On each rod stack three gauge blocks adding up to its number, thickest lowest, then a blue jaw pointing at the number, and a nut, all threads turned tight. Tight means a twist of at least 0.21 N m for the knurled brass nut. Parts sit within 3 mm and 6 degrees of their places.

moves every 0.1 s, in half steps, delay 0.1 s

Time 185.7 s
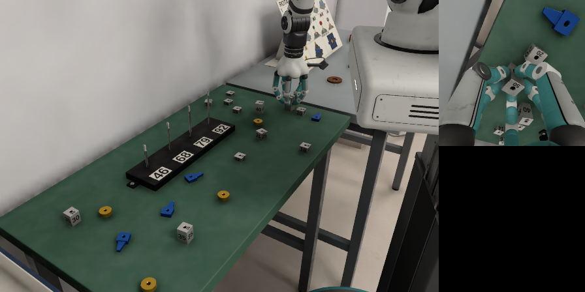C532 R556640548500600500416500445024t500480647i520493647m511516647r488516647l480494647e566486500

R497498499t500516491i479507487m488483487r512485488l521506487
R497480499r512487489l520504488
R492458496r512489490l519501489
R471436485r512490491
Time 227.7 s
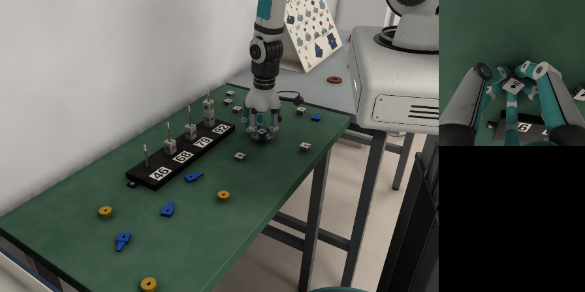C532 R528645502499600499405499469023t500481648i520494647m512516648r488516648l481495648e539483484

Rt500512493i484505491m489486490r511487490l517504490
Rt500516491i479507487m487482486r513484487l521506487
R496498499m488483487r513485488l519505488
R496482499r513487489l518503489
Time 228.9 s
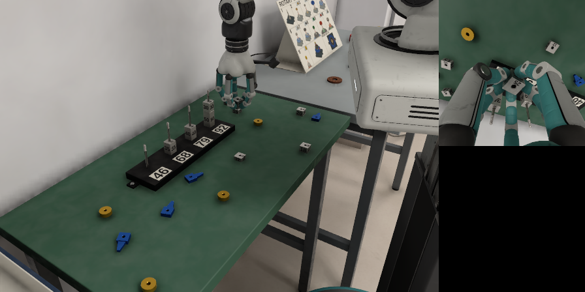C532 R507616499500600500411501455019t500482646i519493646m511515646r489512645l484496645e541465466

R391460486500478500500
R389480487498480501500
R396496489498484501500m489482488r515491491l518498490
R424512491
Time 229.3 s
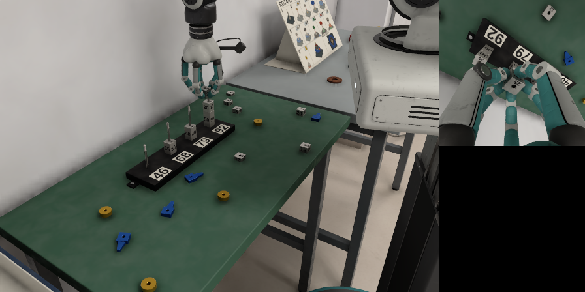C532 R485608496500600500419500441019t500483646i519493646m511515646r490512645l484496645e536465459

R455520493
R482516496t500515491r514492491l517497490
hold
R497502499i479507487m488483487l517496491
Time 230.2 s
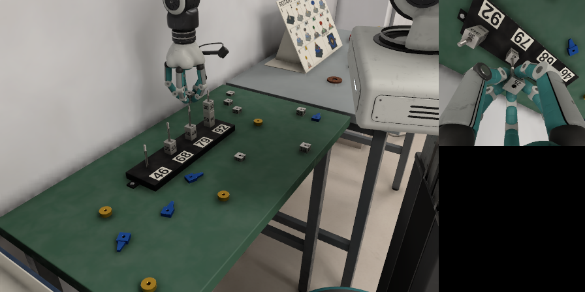C532 R476611495500600500421500439019t500482646i520493646m511515646r490513645l484496645e530470459

R496518499502504499500r515494493l517495492
R496520499
R496518499500502500500
R497514499l517494492
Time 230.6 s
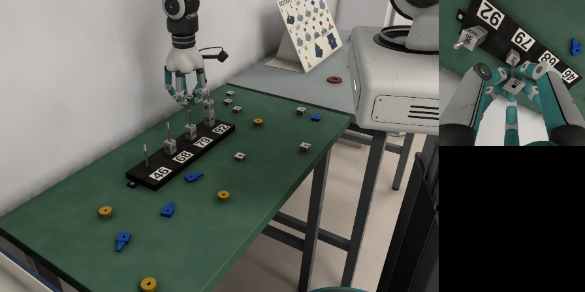C532 R476614496500600500420500441019t500482646i519493646m511515646r490513645l484496645e528472460

R497512499
hold
hold
Rr515495493l516493492
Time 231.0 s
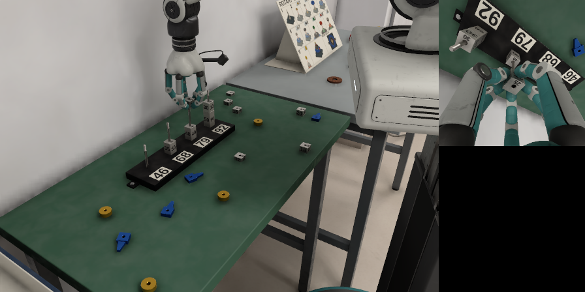C532 R476616496500600500419500441019t500482646i519493646m511515646r490513645l484495645e527473461

hold
R497506499
R497524499
R497544497t501516490i478507486m487482487r515496493
R497560499
R497564499
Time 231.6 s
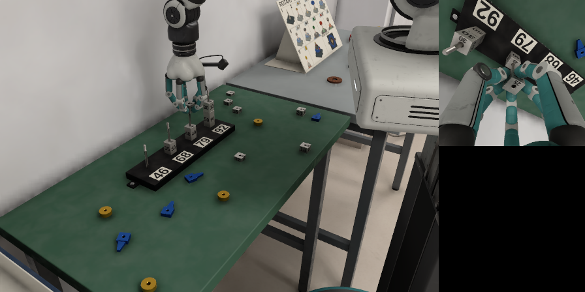C532 R476620496500600500419500441019t500482646i519493646m511515646r490513645l484495646e525476462

R497550499t501515491m488482487
R497528499
R497512499
hold
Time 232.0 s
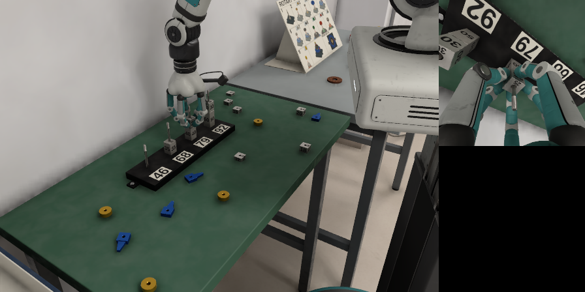C532 R476630496500600500419500441019t500482646i519493646m511515646r490513646l484495645e522483464

hold
Rt500508496i488504494m494490494r506497497l508498497
Rt500499500i499500500m500499500r500499500l501500500
Ri501500500m500501500r500501500l499500500
R497506499500498500500r500501500
Rt500500499i500500499m500500499l499499499
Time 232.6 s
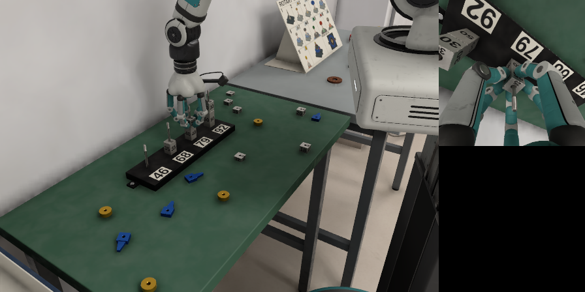C532 R476630496500600500419500441022t500481646i521493646m512516646r489513646l483496646e521483464

R499502496t500499500i500500499m501500500r500502500
R499484496t500495500i504498500m503503500r497505500l495497500
R497462497t500490500i508497500m506507500r494510500l490495501
R497436499t500492500m505507500l490495501
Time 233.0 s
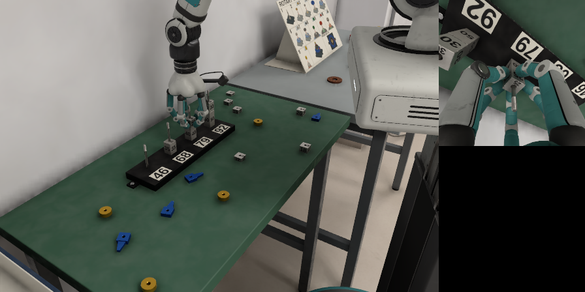C532 R476629496500600500420500440025t500479646i522493646m513517646r488515646l481495645e522482464

R503420501i504499500m503504500r497506500l494497501
R526420512i500500501r499502501
R553434523
R579458537i498501500
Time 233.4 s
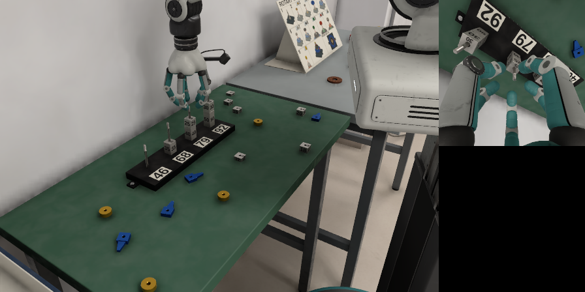C532 R479613497499600500420500440042t500471646i529490646m517523646r483523646l473491646e530471461

R597482546i499501500
R605506549501498497500
R604522547
R602532546501498497500
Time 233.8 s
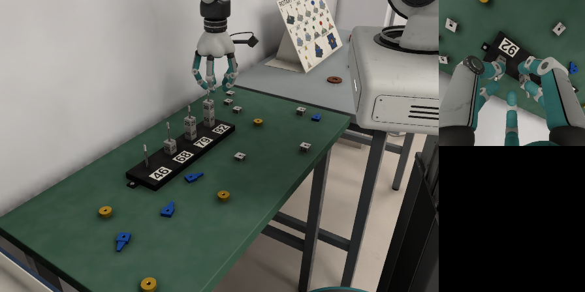C532 R499608507500600500420500440042t500471646i527491647m517523646r483523647l473491646e542463464

R602538546
R602540546500498500500
R602540546
R602540548501498497500
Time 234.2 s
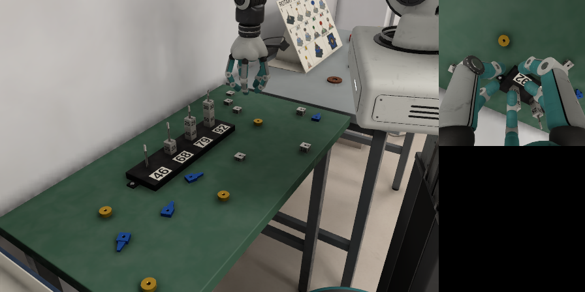C532 R521615518499600500421499439042t500471646i527491647m517523646r483523647l473491646e550465474

R602542546
R600542547502498499500
R599542545
R594544543
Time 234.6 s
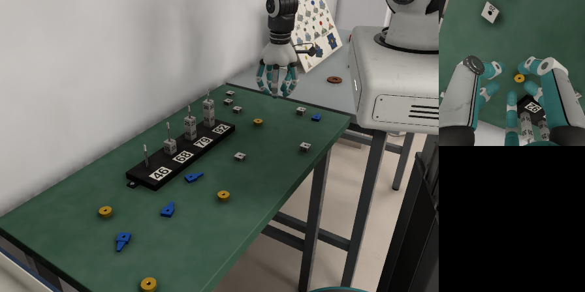C532 R544623529499600499422499438042t500471646i527491647m517523646r483523647l473491646e560469485

R584546540501500497500
R556546526
R526538514
R508522504
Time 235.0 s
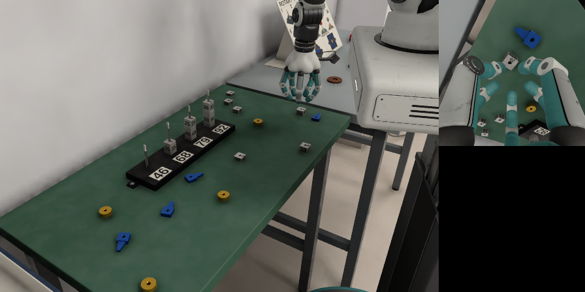C532 R562633537499600499422499437042t500471646i527491647m517523646r483523647l473491646e569477495

R499508498
hold
hold
R497516499
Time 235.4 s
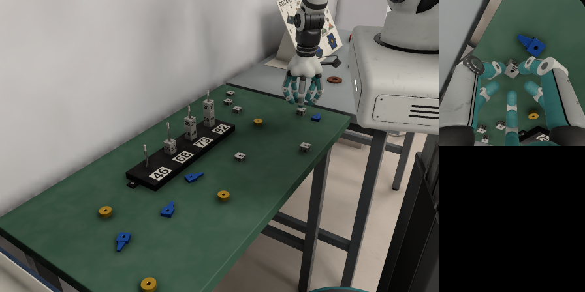C532 R563636538500600500422500437042t500471646i527491647m517523646r483523647l473491646e570479496

R497530499
R497538499
R497538499
R497532497
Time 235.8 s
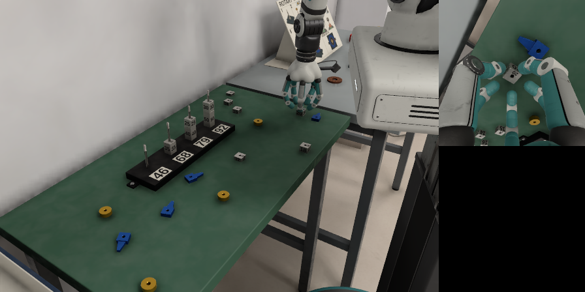C532 R563641538500600500422500437042t500471646i527491647m517523646r483523647l473491646e569483499

R497522499
R497510499
hold
R497502497
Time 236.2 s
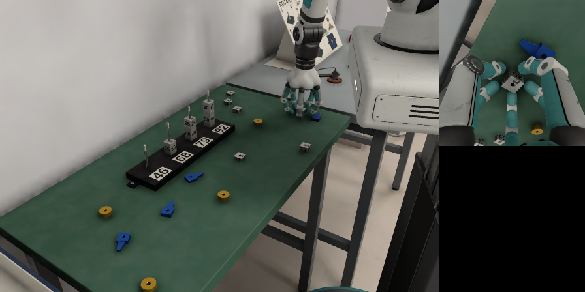C532 R563645538500600500422500437042t500471646i527491647m517523646r483523647l473491646e569487501

hold
Rt500501500i498500500m499499500r501498500l501501500
Rt500504500i495501500m497497500r503496500l504502500
hold
Rt500504500i495502500m497497500r503496500l505502500
Rt500504500i495502500m497496500r503496500l505501500
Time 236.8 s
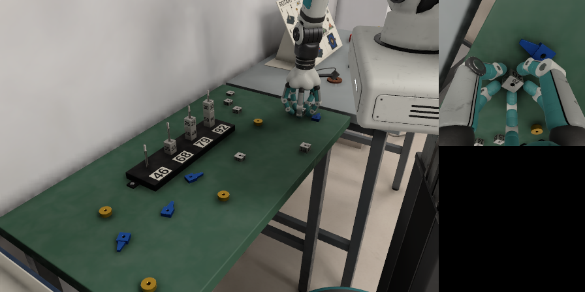C532 R563645538500600500422500437036t500474646i524492647m515521646r485520647l475492647e569487501

Rt500504500i495502500r503496500l505501500
Rt500504500i495502500m497496500r503496500l505501500
Rt500504501i494502500m497496500r503495500l505502500
Rt500504500i499500499m497496500r501499499l501500499
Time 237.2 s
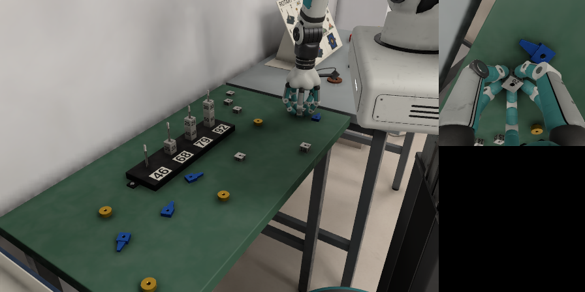C532 R563645538500600500422500437027t500479646i520493647m513518646r488517647l480493647e569487501

Rt500499500m497496500l500500499
Rt500504498i492502497m498496498r505494497l507502497
Rt500509495i484505493m493490493r510487493l515505493
Rt500515492i477508487m489485488r514482488l521507488
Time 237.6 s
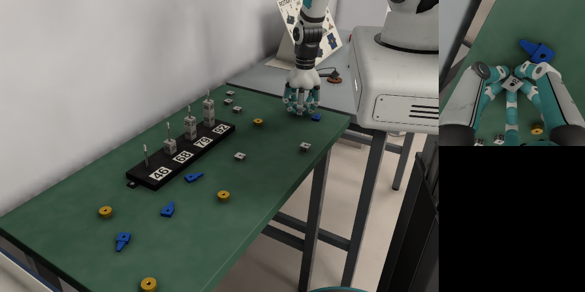C532 R563645538500600500422500437024t500479647i520493647m511515647r488516647l480494647e569487501

Rt500516492i476508486m488483487r514482487l521506488
R497500499t500515492r514486489l519501490
R495484498r515487489l518500490
R489466493r515488489l518499490
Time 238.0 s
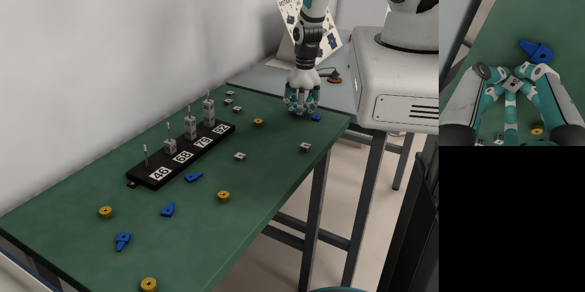C532 R563645538500600500422500437019t500481646i519494647m510514646r488511646l484498645e569487501

R463454475
R434452454r516488489l519498490
R413456442
R405462437i476508485r516489489l519497490
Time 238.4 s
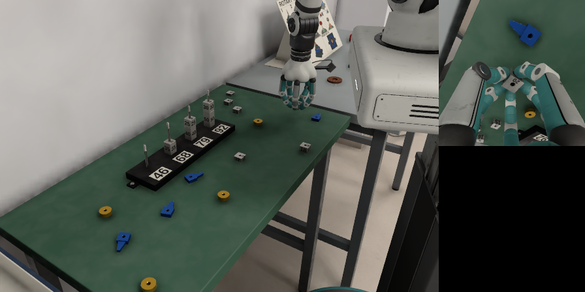C532 R556636533500600500422500437019t500481646i519494647m510514646r489511646l484497645e565478494

R404466435
R404466435t500515491r517490489l519496490
R404468435
R403468433
